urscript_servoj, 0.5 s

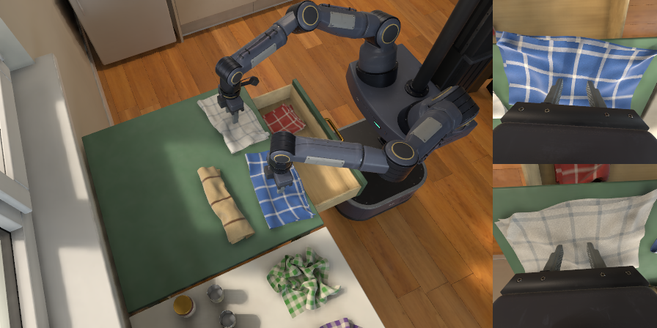R joints 1 67 24 36 -43 83 13, 681 -166 826, 4 0 -100, -5 100 0, 46. L joints 13 74 69 47 98 -95 -157, 653 149 824, 2 0 -100, 12 99 0, 46. Torso joints 403. Base. Camera 920 570 1867, -17 -45 -88, -91 41 -3
servoj([0.0166, 1.1650, 0.4233, 0.6287, -0.7419, 1.4465, 0.2284]) # right
rq_move(148) # right
servoj([0.2308, 1.2916, 1.1992, 0.8259, 1.7118, -1.6609, -2.7454]) # left
rq_move(149) # left
set_torso([0.403])
set_base([0.000, 0.000, 0.0000])

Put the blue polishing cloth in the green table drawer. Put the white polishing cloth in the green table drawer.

servoj([0.0371, 1.1760, 0.4721, 0.6465, -0.7899, 1.4367, 0.2465]) # right
servoj([0.2410, 1.3135, 1.2261, 0.8355, 1.6781, -1.6604, -2.7372]) # left
set_torso([0.404])
